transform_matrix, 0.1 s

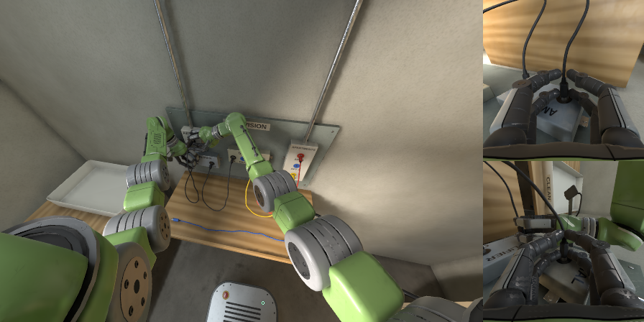R 617 330 326, 0 85 -53, -2 53 85, 0, tips 19 -6 147, 18 8 147, -18 12 146, -18 -11 145. L 615 354 184, -2 -43 -90, 8 90 -43, 6, tips 19 12 145, 18 -11 145, -18 -13 146, -18 16 146. Base. Head 9 48. Camera 107 15 828, 66 10 -74, 16 -99 0
right matrix: -1.000 -0.020 -0.001 0.617 -0.012 0.534 0.846 0.330 -0.016 0.845 -0.534 0.326; gripper: 0.000; thumb: 0.019 -0.006 0.147; index: 0.018 0.008 0.147; middle: -0.018 0.012 0.146; ring: -0.018 -0.011 0.145
left matrix: -0.996 0.083 -0.019 0.615 0.083 0.897 -0.435 0.354 -0.019 -0.435 -0.900 0.184; gripper: 0.006; thumb: 0.019 0.012 0.145; index: 0.018 -0.011 0.145; middle: -0.018 -0.013 0.146; ring: -0.018 0.016 0.146
base: 0.000 0.000 0.000
head: 0.159 0.839

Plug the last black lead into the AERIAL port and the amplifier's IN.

right matrix: -1.000 -0.017 0.012 0.628 0.001 0.534 0.846 0.328 -0.020 0.845 -0.534 0.326; thumb: 0.019 0.030 0.120; index: 0.018 -0.041 0.104; middle: -0.018 -0.036 0.108; ring: -0.018 0.034 0.109
left matrix: -0.996 0.081 -0.020 0.615 0.082 0.897 -0.435 0.355 -0.017 -0.436 -0.900 0.184; gripper: 0.030; thumb: 0.018 0.023 0.146; index: 0.018 -0.022 0.146; middle: -0.018 -0.021 0.146; ring: -0.018 0.021 0.146
base: 0.000 0.000 0.001
head: 0.161 0.837
